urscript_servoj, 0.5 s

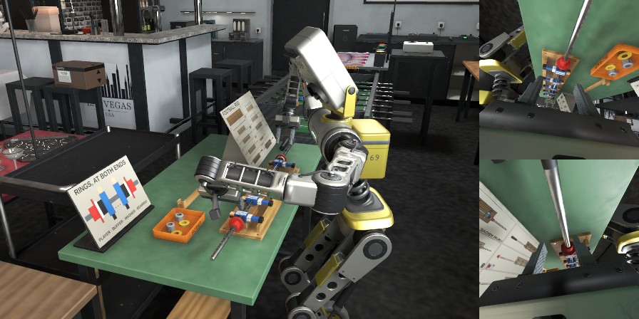R joints -12 144 -76 114 23 62 13, 156 -459 88, 19 53 -83, -94 35 1, 52. L joints 102 69 -97 88 135 -94 -88, 404 291 171, -22 -60 -77, 94 -35 0, 60. Torso joints 346. Base. Camera 391 1353 740, -1 -93 -38, -100 2 0
servoj([-0.2139, 2.5139, -1.3338, 1.9848, 0.4071, 1.0805, 0.2322]) # right
rq_move(135) # right
servoj([1.7886, 1.2008, -1.6900, 1.5410, 2.3477, -1.6481, -1.5294]) # left
rq_move(115) # left
set_torso([0.346])
set_base([0.000, 0.000, 0.0000])

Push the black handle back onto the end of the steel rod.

servoj([-0.2848, 2.3593, -1.3938, 1.5570, 0.3586, 1.1700, 0.2603]) # right
servoj([1.7893, 1.2011, -1.6899, 1.5419, 2.3474, -1.6483, -1.5289]) # left
set_base([0.000, 0.000, -0.0003])
